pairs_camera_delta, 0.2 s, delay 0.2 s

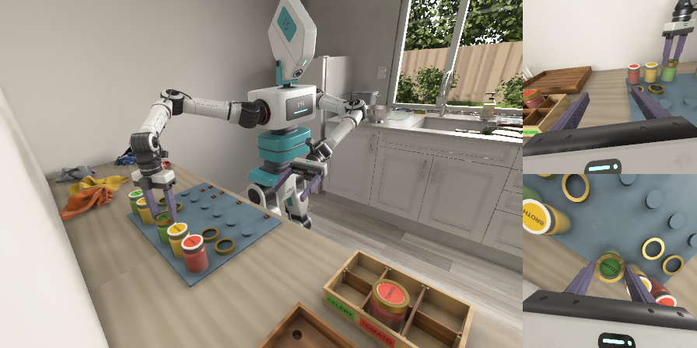R -332 143 810, 7 91 41, 95 6 -31, 67. L 92 62 800, -58 59 -56, -78 -22 58, 100. Base. Camera 1419, -7 -91 -42

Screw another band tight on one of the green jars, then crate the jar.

R: position x=-1 y=+3 z=+2 rotation rx=+2.5 ry=+30.9 rz=+14.1 grip=-6 | L: position x=+0 y=+0 z=+0 | base forward=+0 left=+0 turn_left=+0.0
